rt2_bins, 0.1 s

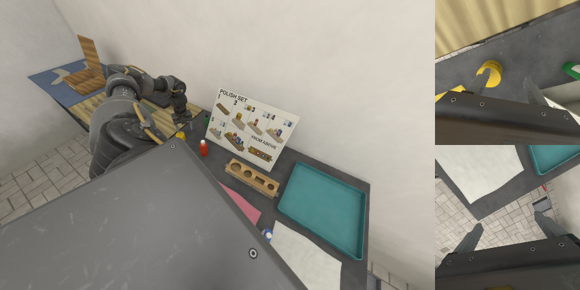R 384 -331 200, 0 0 -100, 100 0 0, 110. L 337 700 68, 0 0 -100, 96 -26 0, 72. Base. Camera 98 60 715, 39 49 -78, 79 -62 0

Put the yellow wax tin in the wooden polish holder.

0 128 128 128 128 128 128 0 118 127 131 128 128 128 97 128 128 128
